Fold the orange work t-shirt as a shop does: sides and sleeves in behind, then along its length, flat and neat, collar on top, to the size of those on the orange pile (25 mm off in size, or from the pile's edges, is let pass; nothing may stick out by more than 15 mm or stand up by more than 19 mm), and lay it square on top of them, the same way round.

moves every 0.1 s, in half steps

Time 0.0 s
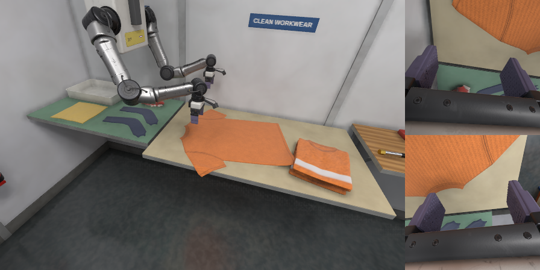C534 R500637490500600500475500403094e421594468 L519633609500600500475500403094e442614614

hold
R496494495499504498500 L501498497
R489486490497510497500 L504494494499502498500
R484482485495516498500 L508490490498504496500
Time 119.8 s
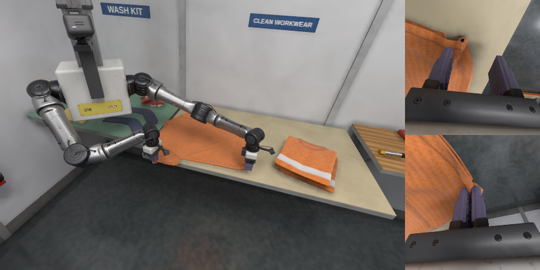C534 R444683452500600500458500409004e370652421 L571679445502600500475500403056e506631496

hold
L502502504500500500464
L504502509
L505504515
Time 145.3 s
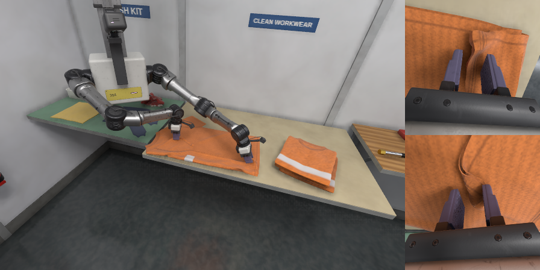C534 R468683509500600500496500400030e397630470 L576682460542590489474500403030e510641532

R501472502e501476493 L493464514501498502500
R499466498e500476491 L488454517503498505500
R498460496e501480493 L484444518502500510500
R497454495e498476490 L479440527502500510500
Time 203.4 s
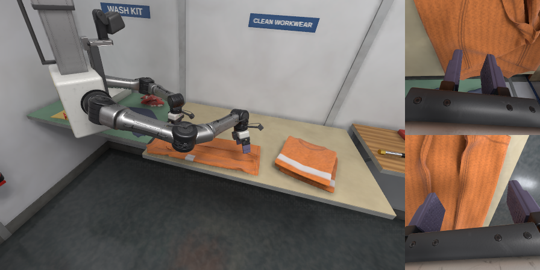C534 R564663461526595484517479404094e488618418 L468666509500600500454500411031e412624568

R515500495483476488500 L498498510500490500500
R517498494483476488500 L500498509500490500500
R517498494483476486500 L501498511500490500500
R517498494482476484500 L500498513500490500500
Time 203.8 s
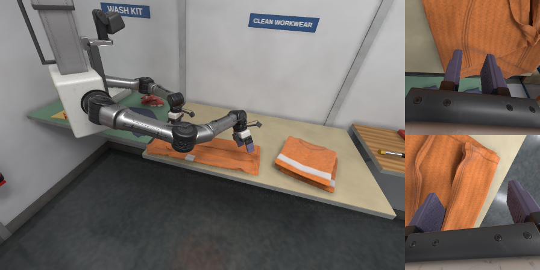C534 R568662460539590478532464412094e488618418 L468665511500600500461500408031e411624570

R517498494482474484500 L498498514500488500500
R517498494480474485500 L499496512500488500500
R517498494480474485500 L499496512500488500500
R518498496480474485500 L499498512500488500500
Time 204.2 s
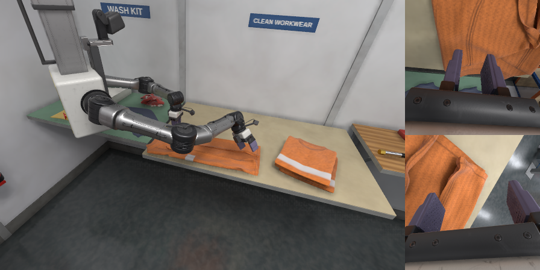C534 R572662459553581474543448426094e487618416 L468664514500600500469500405031e410624572

R518498496480472485500 L500498513500488500500
R518498496480472485500 L500498513500488500500
R518498496480472485500 L500496513500488500500e498492510
R518498496482472484500 L499496512500488500500
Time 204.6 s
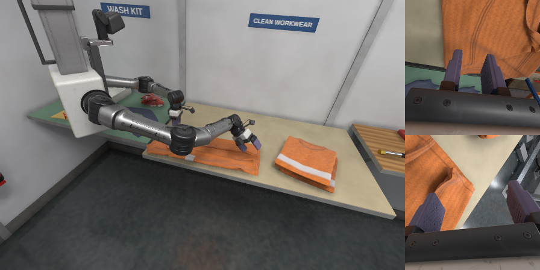C534 R576661458567570476550433445094e486618413 L467664516500600500478500402031e409624574

R518498496482474484500 L499496512500488500500
R516498497480474485500 L499498512500488500500
R517498499480474485500 L500498513500488500500
R517498499483474486500 L500498513500488500500
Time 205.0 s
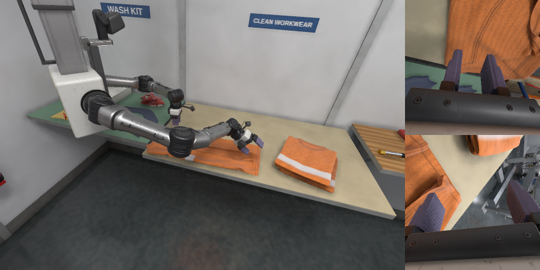C534 R579661458578559480550422464094e485619410 L467663519500600500486500401031e409624576

R516496497483476486500e497494488 L499498512500488500500
R514498498483476486500 L498498510500490500500
R514498498483476488500 L498498510500490500500
R513500499483478488500 L499498512501490502500
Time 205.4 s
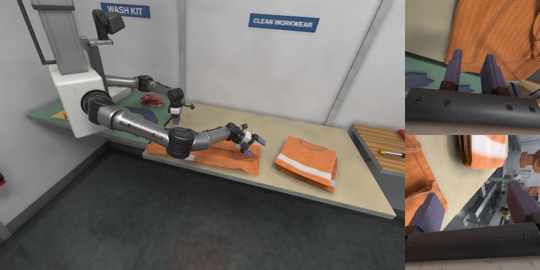C534 R583661457587547490546412487094e485618408 L467663521501600500496500400031e408624578

R511504499486482489500 L500498513501488502500
R511512499490486492500 L500498515500486500500
R509524500 L500496520500482500500
R505536502499498498500 L501494522500478500500
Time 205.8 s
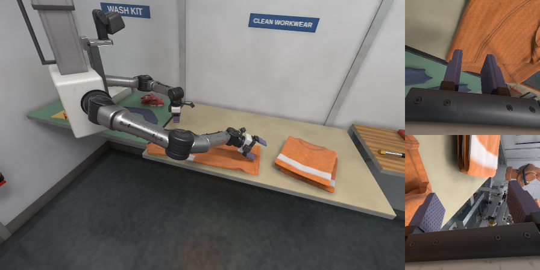C534 R585663457591541495541409498094e484620408 L467662525500600500507500400031e407624580

R505540502 L501492522500478500500
R505538502 L501494522500480500500
R507536501 L500494520500482500500
R506534499 L501492517500484500500
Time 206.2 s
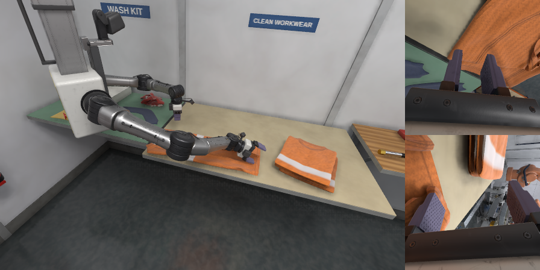C534 R587672457591541496541409498094e485624412 L467661530500600500522500403031e405624582

R503522501 L500494509500490500500
hold
hold
hold
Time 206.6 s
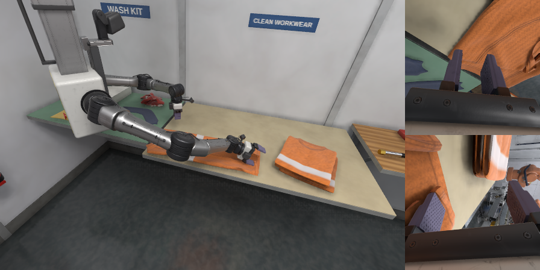C534 R587675458591541496541409498094e485626413 L467660531500600500527500404031e405624583

R504500500
R509500500
R513498500
R514498502
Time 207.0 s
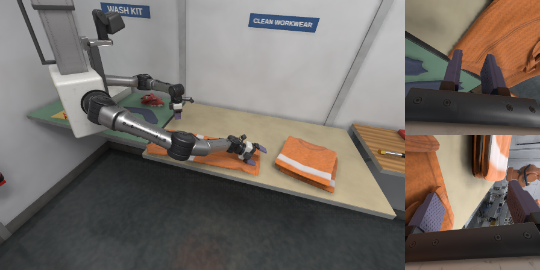C534 R589674457591541496541409498094e485626414 L467660531500600500527500404031e405624583

R514500502
R513500500
R513500500
R512500501
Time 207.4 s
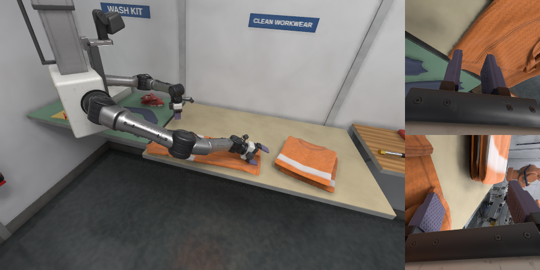C534 R592674458591541496541409498094e486626418 L467660531500600500527500404031e405624583

R507500501
R504496500
R501486502
R496474500
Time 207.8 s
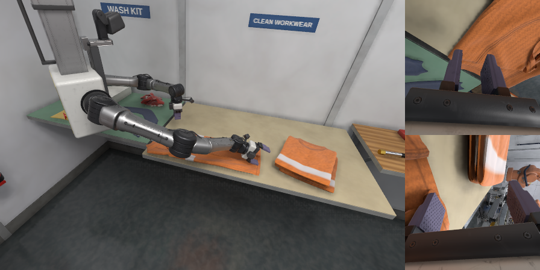C534 R593673458591541496541409498094e486626418 L467660531500600500527500404031e405624583

R480458496e498470466
R466448493
R449446490
R434450491
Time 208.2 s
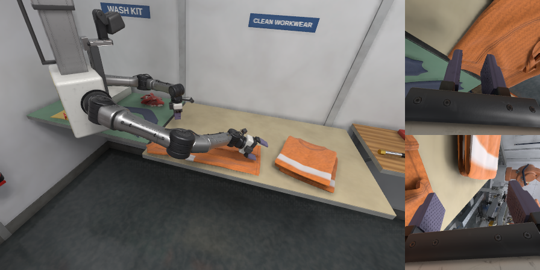C534 R586663457591541496541409498094e484619408 L467660531500600500527500404031e405624583

R423460491
R422468492
R436478494
R457486498
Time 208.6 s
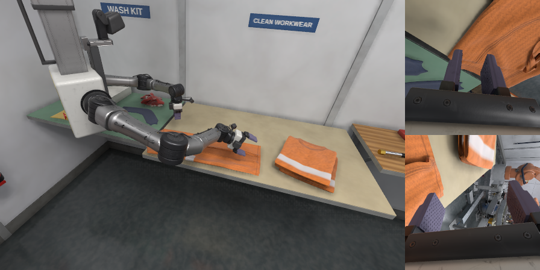C534 R570655455591541496541409498094e479615395 L467660531500600500527500404031e405624583

R479494498
hold
hold
hold
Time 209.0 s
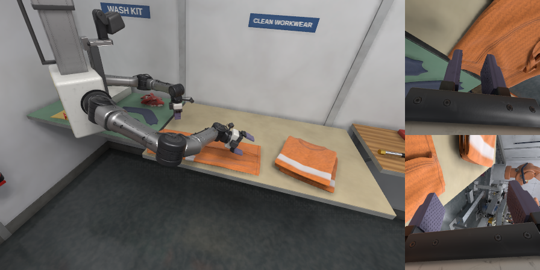C534 R567654455591541496541409498094e478615393 L467660531500600500527500404031e405624583

R488502508503504505460 L500500504
R477502513504510509460 L502498508500498500500
R471502518505512511460 L501496511500496500500
R466502518506514513460 L501496511502496499500
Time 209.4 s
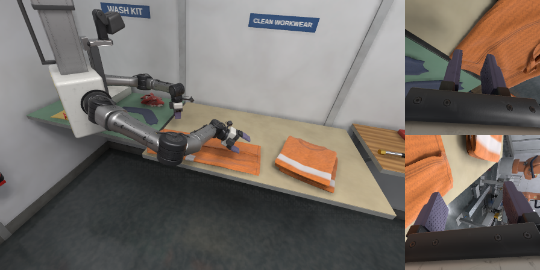C534 R562655458588547491547412492078e479615394 L467659533500600500529500404031e404623584

R464502518508516516460 L501496511502496499500
R463502519508516516460 L501496513500496500500
R457504522506518517460e510492517 L500496515498496501500
R454504525507520519500 L500496515500496500500
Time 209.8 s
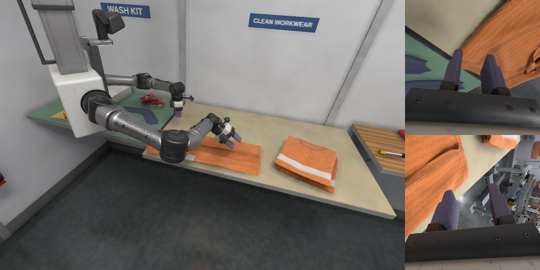C534 R553655462579559482556419481042e480614397 L467659535500600500531500405031e403623585

R453502526509520520500 L500496515500494500500
R450504525509522520500 L500496515500494500500
R446504527510522522500 L501494517500494500500
R443502530511524524500 L501494517500494500500
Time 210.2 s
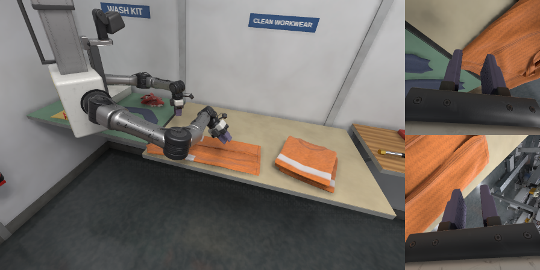C534 R541656468565572475563431466025e483614402 L467657539500600500536500407031e402622587

R443502533511524524500 L502494519500494500500
R443504533510524522500 L500494520500494500500
R440504532509526524500 L500494520500494500500
R438504533509526524500 L500494520500494500500
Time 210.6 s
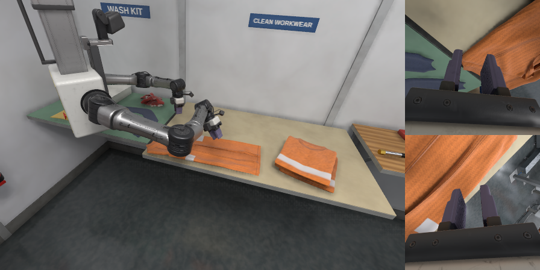C534 R528657475546584471566445449025e485615409 L467656543500600500540500408031e401622589

R440504532511524524500e510498526 L502494519500494500500
R439504535512524525500e509504529 L501494517500494500500
R433514542514524522500e507516530 L500494515500492500500
R427530551519524518500e505522524 L500496515502490499500
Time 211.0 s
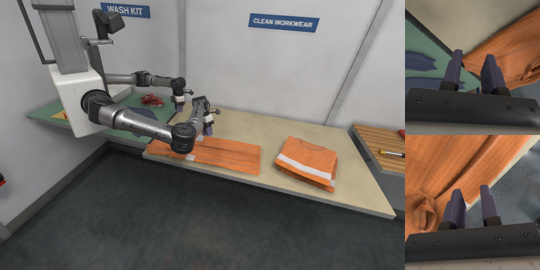C534 R514659483526593473563462432025e487617415 L468655547500600500545500411031e400621591

R426536554523524516500 L499498516502490499500
R428534555522522514500 L500498513500490500500
R430532554520522515500 L501498513500490500500
R431532551520520515500 L501498511500492500500
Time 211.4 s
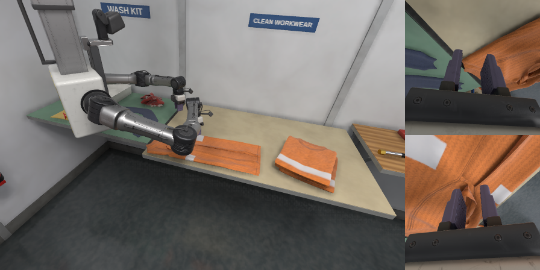C534 R498666495512598485553481418025e487623420 L468655550500600501552500414031e399621592

R436530547519520513500 L501498511500492500500
R439528545518518511500 L501498511500492500500
R443526544518516511500 L502498510500492500500
R449526539516516510500e496524515 L502498510500492500500
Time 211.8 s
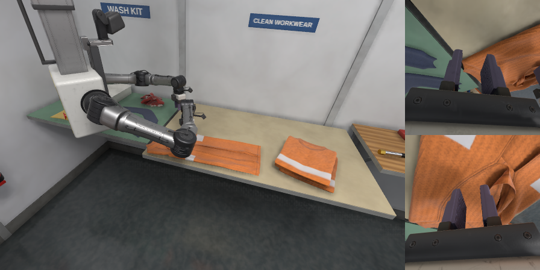C534 R485673505502600497543497410025e486630424 L468654552500600501557500418031e398621593

R465538525510512507500e495520509
R479550512503506503500
R488552503501504502500
R491544500500504500500
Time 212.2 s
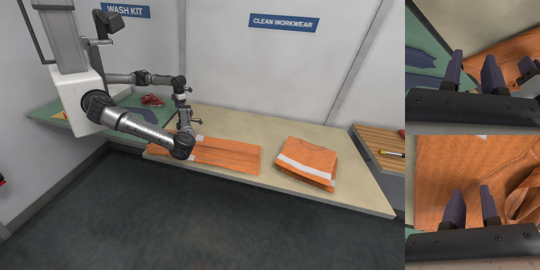C534 R480683507500600500537500407025e485635426 L468654553500600501558500418031e398621593

R498526490
R506508480
R513502470
R515500465
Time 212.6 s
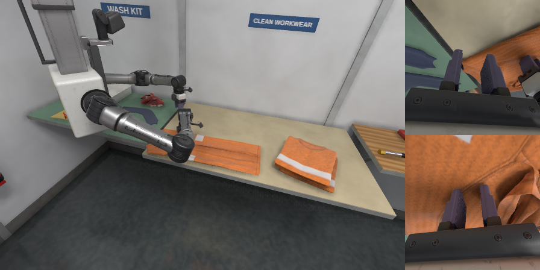C534 R482685502500600500537500407025e484636422 L468654553500600501558500418031e398621593

R513500466
R514500467
R514502467
R513502466
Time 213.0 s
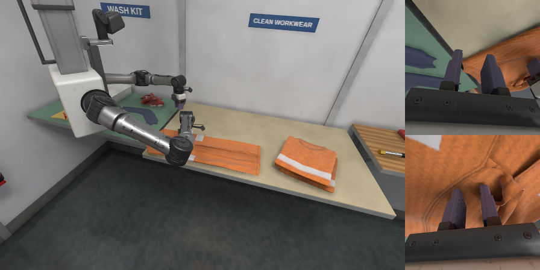C534 R485685495500600500537500407025e483634415 L468654553500600501558500418031e398621593

R513500466
R513500466
R511500466
R513502466
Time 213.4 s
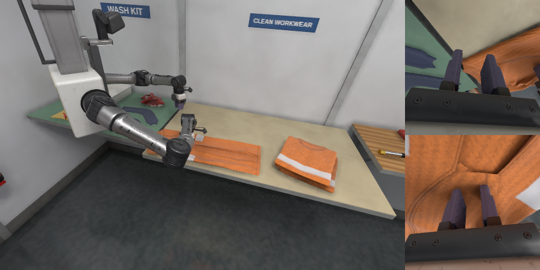C534 R487685488500600500537500407025e481632407 L468654553500600500558500418031e398621593

R514502467
R513500466
R513500466
R514500467
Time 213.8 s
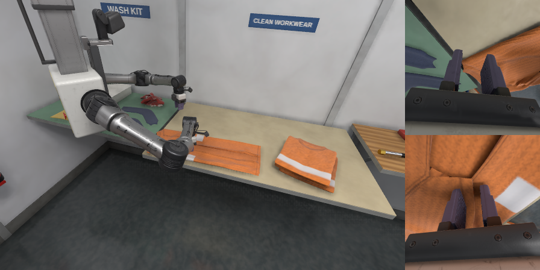C534 R490686481500600500537500407025e479629401 L468654553500600500558500418031e398621593

R514500467
R513498466
R509484472500496500500
R506466480500492500500
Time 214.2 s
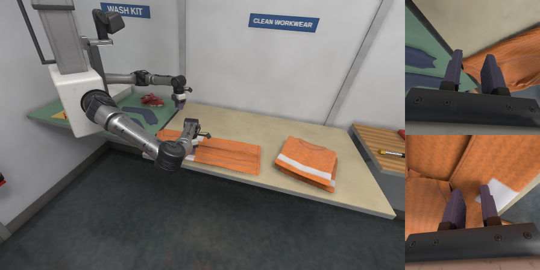C534 R493683474500600500539500408025e477626395 L468654552500600500558500418031e398621593

R496448491500484500500
R485436500500476500500
R472432502500474500500
R469438499500474500500
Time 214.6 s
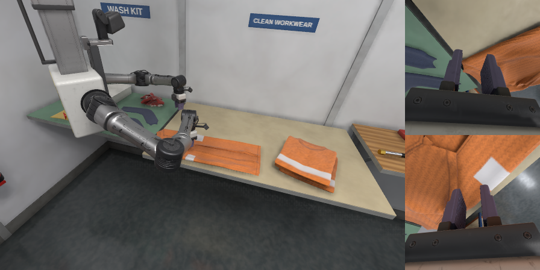C534 R489669473500600500554500416025e476621392 L468654553500600501558500418031e398621593

R479462498500484500500
hold
hold
hold
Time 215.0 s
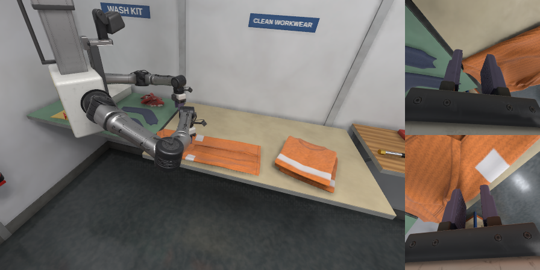C534 R487666473500600500558500419025e476619392 L468654553500600501558500418031e398621593

hold
hold
L498500501
R499500503 L497500503500498500500 B500500499
R500500504500498500500 L497500503 B501501497
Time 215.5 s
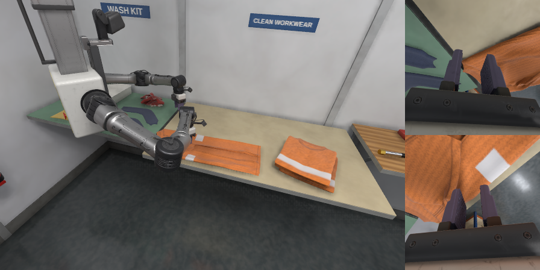C534 R487666473500600500558500418025e476619392 L468654553500600501558500419031e398621593

R501500506e505494506 L495500504 B501501496
R501500506500498500500 L494500505500498500500e493494510 B501501495
R501498506500498500500 L494500505 B502501494
R499500507500496500500 L492498506500498500500 B502501493
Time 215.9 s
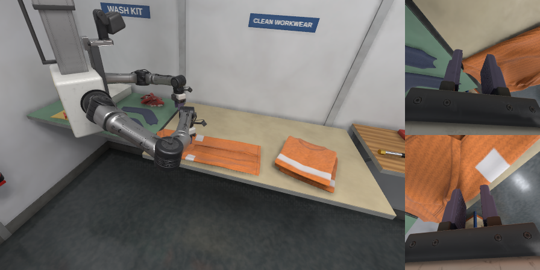C534 R487666473500600500558500419025e476619392 L468654553500600501558500418031e399620595

R501500511500496500500 L493500508500496500500 B502502492
R499500512 L489500509500496500500 B502502491
R500500513500496500500 L487502510500496500500 B502502491
R501500513 L487500510500496500500 B503502490
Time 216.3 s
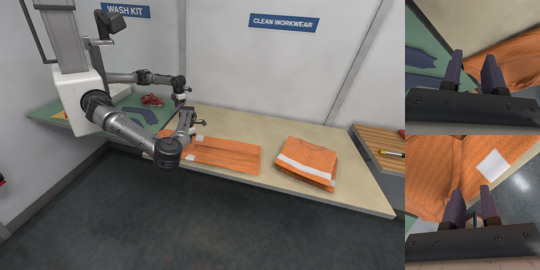C534 R487666473500600500558500419025e475620392 L468654553500600501558500419031e400621597

R500500513500496500500 L487500510500494500500 B503502488
R500500515500494500500 L488498512500494500500 B503503487
R499500518500494500500 L483500512500494500500 B504503486
R499500518500494500500 L482500513500494500500 B504503486
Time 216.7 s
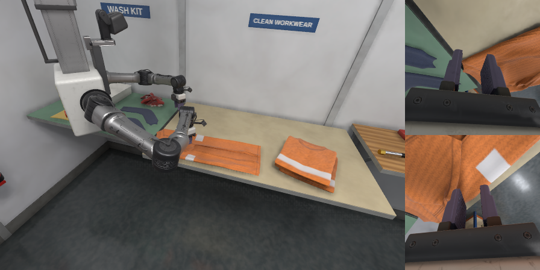C534 R487666473500600500558500419025e474621392 L468654553500600501559500419031e402621600

R502500519500494500500 L485500516500494500500 B504504485
R498500521500494500500 L483500515498494501500 B504504484
R498500521500492500500 L479500516498494501500 B504504483
R500500520500492500500 L479500516500494500500 B504504482
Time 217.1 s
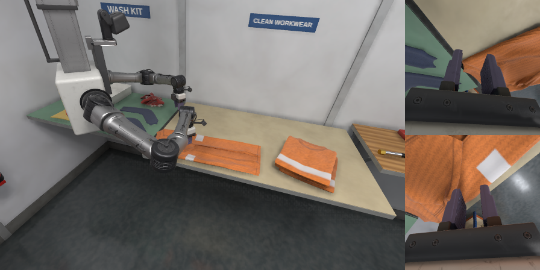C534 R487666473500600500559500419025e472623393 L467654553500600500558500419031e405622604

R501500522500492500500 L481502515500492500500 B505504481
R502500523500492500500 L480500518500492500500 B505504481
R502500523500492500500 L480498518500492500500 B505505481
R500500524500492500500 L478500519500492500500 B505506480
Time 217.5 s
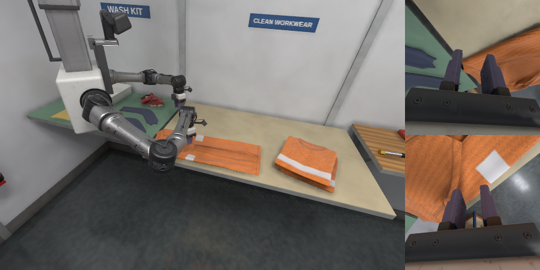C534 R487666473500600500559500419025e470624394 L468654553501600500558500419031e409623608

R501500526500492500500 L476502520500492500500 B505506479
R501500526500492500500 L476500520500490500500 B505505478
R503500525500492500500 L478500519500490500500 B505506478
R502500523500490500500 L477500517500492500500 B505506477
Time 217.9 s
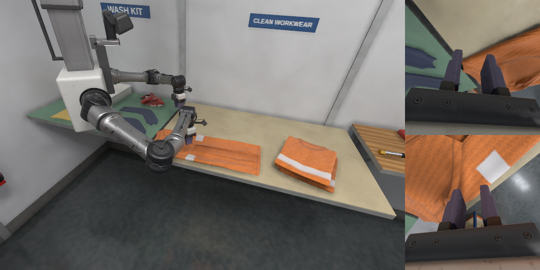C534 R487666474500600500558500419025e467625395 L468654553501600500559500419031e413624612

R499500527500490500500 L474500521501492502500 B505506477
R504500527500490500500 L478500519501490502500 B505507477
R504500527500490500500 L478500519500490500500 B505507476
R502500528500490500500 L477500522500490500500 B505507476
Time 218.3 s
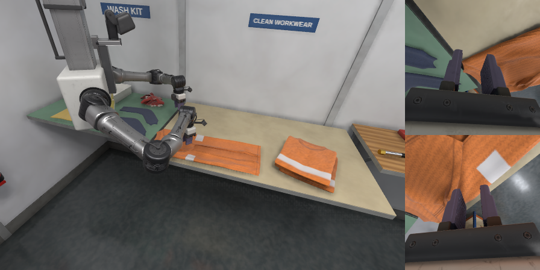C534 R487666474500600500559500419025e464627396 L468654553501600500559500419031e418625616

R504500527500490500500 L474500521500490500500 B505507476
R504500527500490500500 L475500518500490500500 B505507475
R504500529500490500500 L476500520500490500500 B505508475
R504500527500490500500 L477500522500490500500e479496525 B505508475
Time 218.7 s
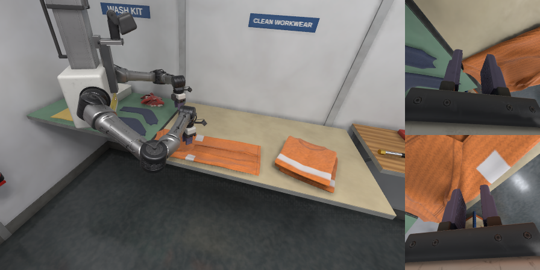C534 R487666474500600500559500419025e460628397 L467654553501600500559500419031e424626620

R504500529500490500500 L477500522500490500500 B504508475
R506500528500492500500 L479500521500490500500 B504508475
R504500527500490500500 L476502520501490502500 B505508475
R507500525500490500500 L478500519500490500500 B504508475
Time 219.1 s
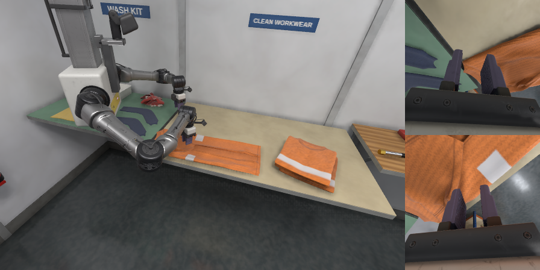C534 R487666474500600500559500419025e456629399 L468654554500600501559500419031e430625624

R508500527500490500500 L481498520500490500500 B504508476
R504500527500490500500 L478500519500490500500 B504508476
R508500527500490500500 L480500518500490500500 B503508475
R507500525500490500500 L481500520498490501500 B503508475
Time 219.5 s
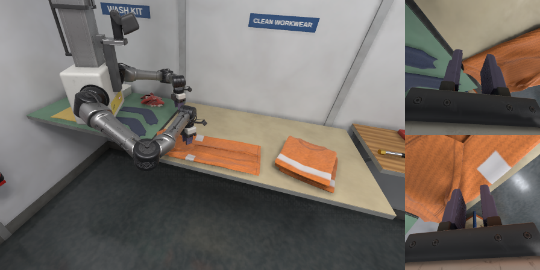C534 R487666474500600500559500419025e453629401 L468654554501600500559500419031e436626627

R505500526500490500500 L480500518498490501500 B503508476
R507500525500490500500 L481500520500490500500 B503508477
R507500525500490500500 L482500519501492502500 B503508477
R509500524500492500500 L483500516501492502500 B503508477
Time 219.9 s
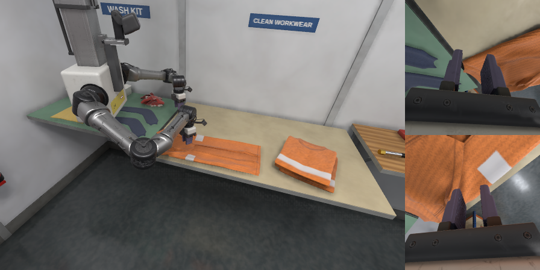C534 R487666474500600500559500419025e449630403 L468654554500600500559500419031e442626629

R509500524500492500500 L483500516500490500500 B503508478
R508500523500492500500 L484500518500490500500 B502507478
R506500523500490500500 L484500518500492500500 B501507479
R506500522500492500500e515492517 L483500515500492500500 B502507479
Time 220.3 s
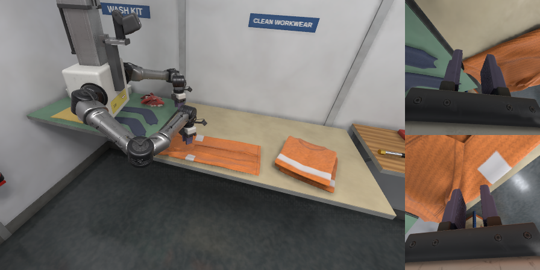C534 R487666474499600500559500419025e445630405 L467654554500600500559500419031e447626631

R507500521500492500500 L484500514500492500500 B502507480
R512498521500492500500 L490500516500492500500 B501507480
R507500521500492500500 L485500516500492500500 B502506481
R507502519500492500500 L485500516500492500500 B502506482
